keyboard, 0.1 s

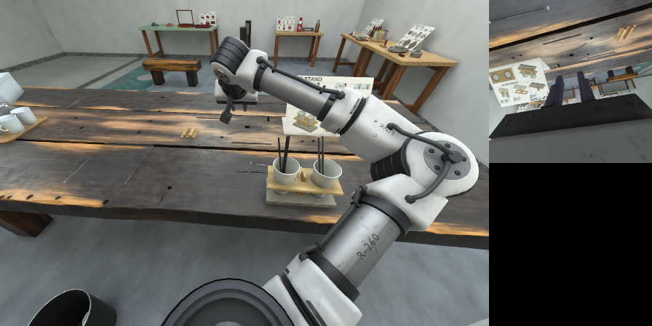R -17 260 541, 4 74 67, -100 0 7, 27. Base. Camera 563, 0 68 73, 100 0 0

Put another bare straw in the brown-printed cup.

B 25 18 0.0
